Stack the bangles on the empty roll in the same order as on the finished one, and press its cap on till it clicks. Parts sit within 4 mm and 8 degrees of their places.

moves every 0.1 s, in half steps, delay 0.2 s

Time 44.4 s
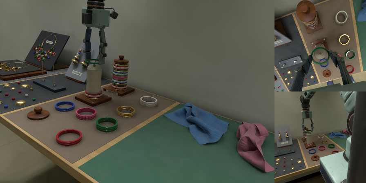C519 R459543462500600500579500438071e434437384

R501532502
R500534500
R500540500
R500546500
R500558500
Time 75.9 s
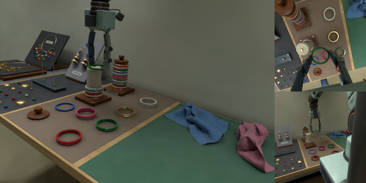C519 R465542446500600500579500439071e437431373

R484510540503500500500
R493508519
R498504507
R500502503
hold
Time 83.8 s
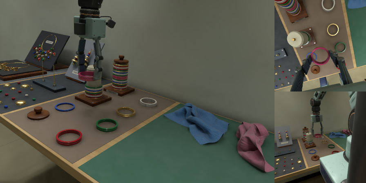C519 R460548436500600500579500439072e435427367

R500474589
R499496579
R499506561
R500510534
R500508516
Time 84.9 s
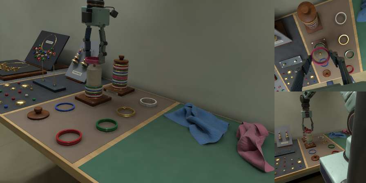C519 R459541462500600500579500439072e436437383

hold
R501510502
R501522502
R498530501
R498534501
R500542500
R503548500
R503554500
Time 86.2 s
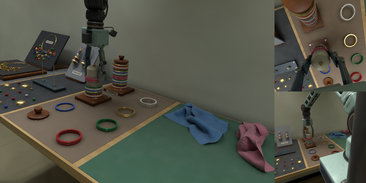C519 R459561462500600500579500439072e439445388

R500506500
R500502500
hold
hold
R500500500500500500518
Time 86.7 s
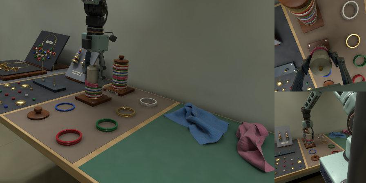C519 R459565462500600500579500439072e440447390

hold
hold
hold
hold
hold
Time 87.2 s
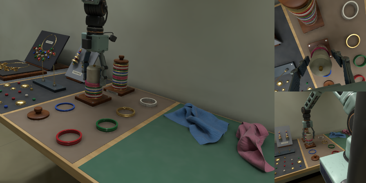C519 R459565462500600500579500439090e440447390

R496498495
R488494486e501486489
R478490471e497474479
R471488457
R479492442
R500498426
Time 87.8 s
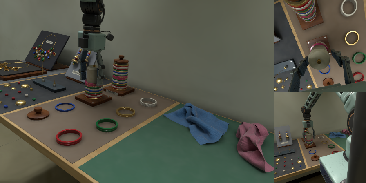C519 R456564458500600500579500439090e439444387

R525506415
R544514407
R556520408
R558522411
R561526411
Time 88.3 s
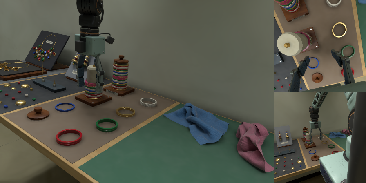C519 R461565436500600501579500439090e440434375

R562528416
R559530421
R549528432e532510467
R536524446
R520518468
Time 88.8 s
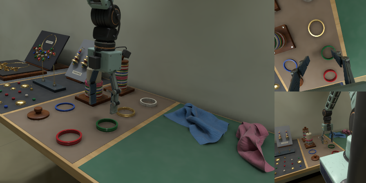C519 R477572414500600501579500439090e448434365

R510510484
R505506493
hold
hold
hold
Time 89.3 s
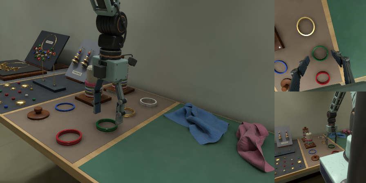C519 R481576407500600501579500439090e452435361

hold
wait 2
R500508500
R500518500498500501500
R500524500
R500522500
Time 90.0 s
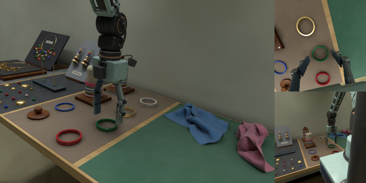C519 R481577407500600500579500439090e452436361

R500516500
R500510500
R500506500
hold
hold
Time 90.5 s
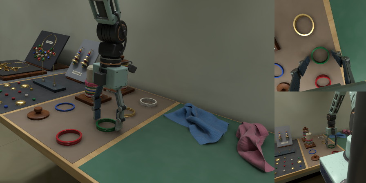C519 R481581408500600500579500439090e454439363

hold
R500498500500500500478
hold
R500500500
hold
hold
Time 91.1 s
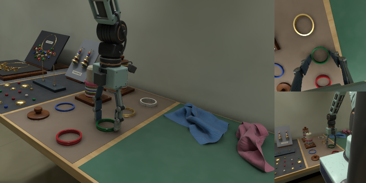C519 R481581407500600500579500439072e454439363

hold
R500494500500500500496
R498484501
R497464508
R493444519
R487428534
R479422549
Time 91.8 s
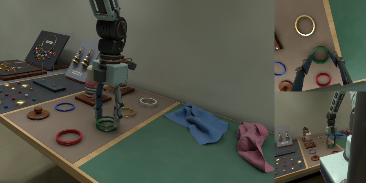C519 R481578408500600500579500439071e453437362

R475422560500500500500
R472426569
R472432571
R470436576
R468442580e487504524
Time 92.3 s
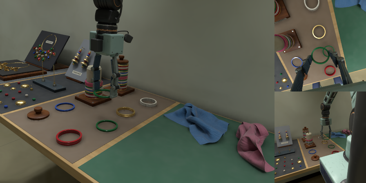C519 R475557422500600500579500439071e443429363

R466450584
R466460587
R464470591
R468486585
R471500574
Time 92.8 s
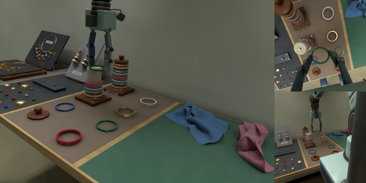C519 R466542444500600500579500439071e438430371

R480510554
R489512533
R494508518
R498504507
R498502501
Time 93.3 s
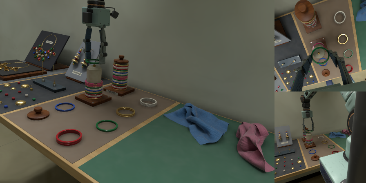C519 R459542461500600499579500439071e437438382

hold
hold
R500500500
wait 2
R500512500
R500524500
R500534500
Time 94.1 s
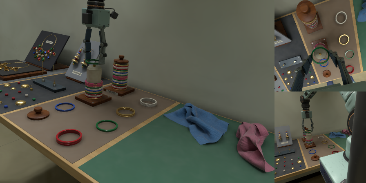C519 R459543462500600500579500439071e437438383

R501536502
R501546502
R500552500
R500550500
R500544500
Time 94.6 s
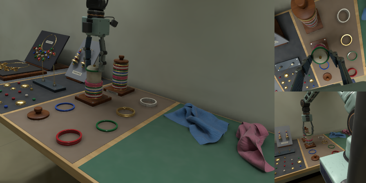C519 R459552462500600500579500439071e439442386

R500530500
R500518500
hold
R500502500
R500500500
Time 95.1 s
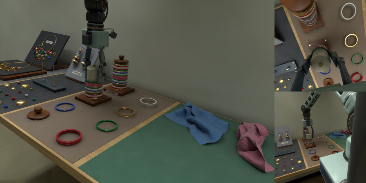C519 R459562462500600500579500439071e440446388

hold
R500500500500500500519
R500500500
hold
hold
R501498502
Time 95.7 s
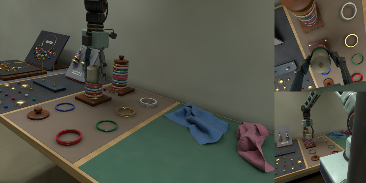C519 R459562462500600500579500439081e440446389

R508492509
R514484517
R523474527502500499500
R534472534
R557484527503500497500e522530507
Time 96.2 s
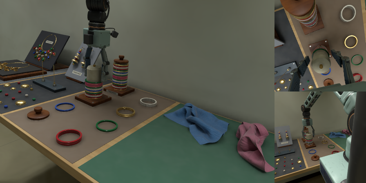C519 R460560464500600500579500439090e440447389

R581500515505500496500e534534500
R598516498506500495500
R603526491506500495500
R606536486506500495500
R605540481508500494500
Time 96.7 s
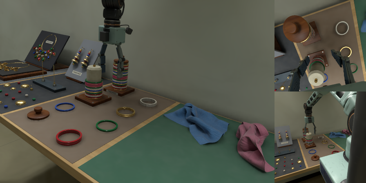C519 R478558469502600503579500439090e447454390

R601542480508500494500
R599542481508500494500
R586542487506500495500
R572538489505500496500
R547528494
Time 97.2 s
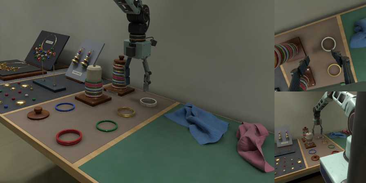C519 R506569465507599509579500439090e458467388

R527518498
R511508501
R506502500
hold
hold
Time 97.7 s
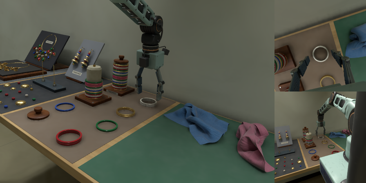C519 R517576463508599511579500439090e462477388

hold
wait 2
R500510500
R498518501
R498524501
R500522500
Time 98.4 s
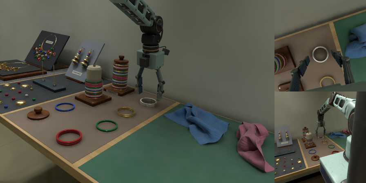C519 R518576463509599511579500439090e462478388

R500518500
R500510500
R500504500
hold
hold
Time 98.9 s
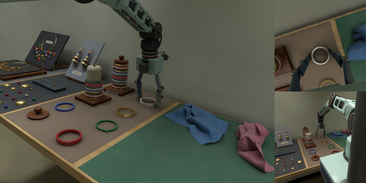C519 R517581463509599511579500439090e462481389

R500502500500500500474
hold
R500500500
hold
hold
hold
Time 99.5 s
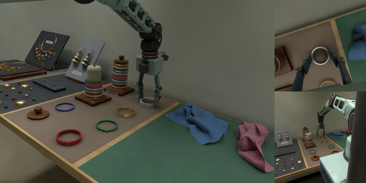C519 R517581463509599511579500439071e462481389

R500498500
R499490498500500500490
R494476500
R480456498
R463440500
R446428499
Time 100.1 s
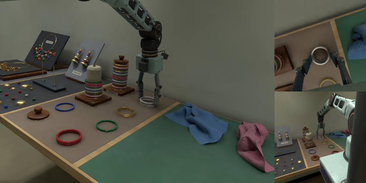C519 R517579463509599511579500439070e462478389

R435426498e473416478
R426428497e471420478
R425430498
R422432498
R419438498
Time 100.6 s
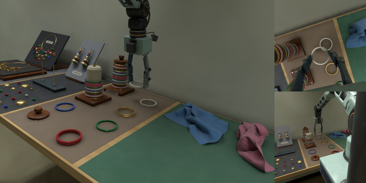C519 R504563463509599511579500439070e456457384

R415444499
R411450500
R407458498
R407470498
R419488498
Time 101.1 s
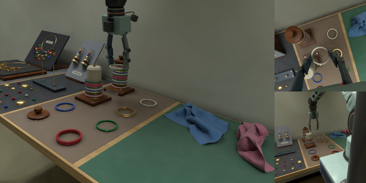C519 R480545462509599511579500439070e443439379

R432502500
R453510501
R476510499
R489508499
hold
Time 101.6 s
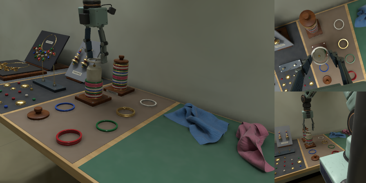C519 R460541462509599511579500439070e433432377

hold
hold
hold
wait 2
R500512500
R500524500
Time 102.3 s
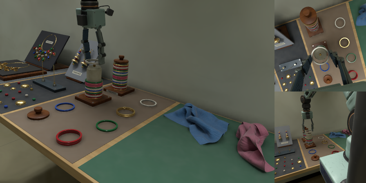C519 R459542461508599511579500439070e433432378

R500532500
R500534500
R498542501502500499500
R501548502
R501546502
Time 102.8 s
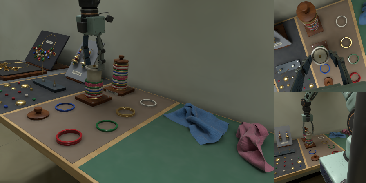C519 R459550461508599511579500439070e434434380

R500538500
R500528500
R500516500e508510503
R500508500
hold
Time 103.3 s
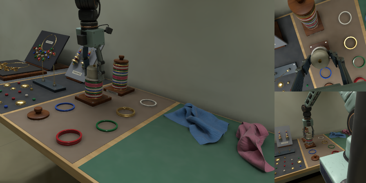C519 R459560462509599511579500439070e436438384

hold
hold
R500500500500500500519
hold
hold
hold
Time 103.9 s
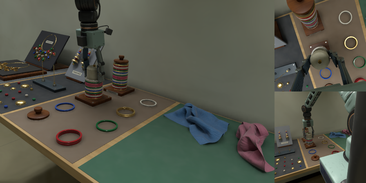C519 R458561462509599511579500439072e437439384

hold
hold
R496500495
R488498486
R477502473498500501500
R459512451495500504500
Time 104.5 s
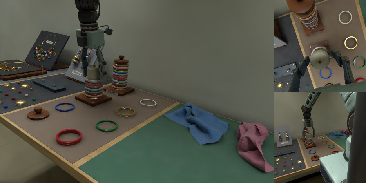C519 R458561461509599511579500439090e436438383

R446528436492500506500
R438544427488500508500
R439552431487500509500
R447552440489500509500
R459544451492502506500
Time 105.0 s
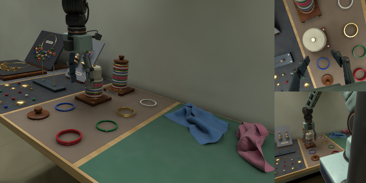C519 R447566447505600506579500439090e433434381

R473530468
R486516486498500501500
R494508492
R497504497
hold
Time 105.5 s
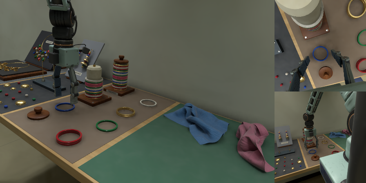C519 R437576436501600500579500438090e432435383

hold
hold
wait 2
R500510500
R503520500
R503526500
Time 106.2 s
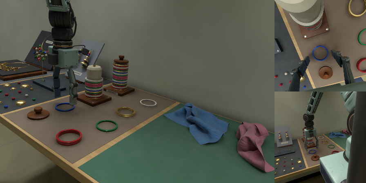C519 R437576436500600500579500438090e432435383

R501526502
R500520500
R500512500
hold
hold
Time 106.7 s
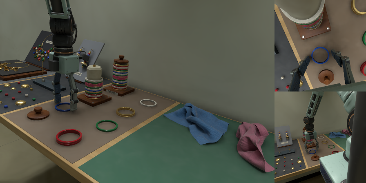C519 R437582436500600500579500438090e433439386

hold
R500500500500500500478
hold
hold
hold
hold
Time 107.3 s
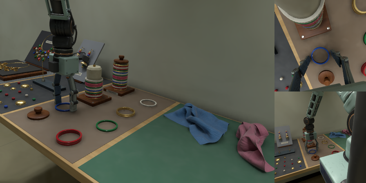C519 R437583436500600500579500438081e433439387

hold
R502496499500500500494
R502486499
R501466502e502482480
R501442504e498472467
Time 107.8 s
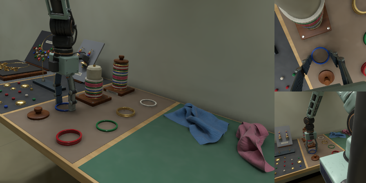C519 R437582436500600500579500438072e433439386

R506422508
R512408514
R517406520
R523406527
R530412535
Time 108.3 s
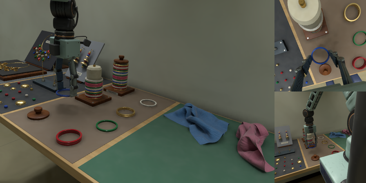C519 R438566438500600501579500438071e431431377

R538418544
R545432553
R553452562
R554478564
R551500557
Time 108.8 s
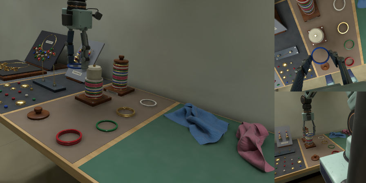C519 R447543448500600501579500438071e431428373

R536514543
R522514526e520526520
R512508514
R505504506
hold
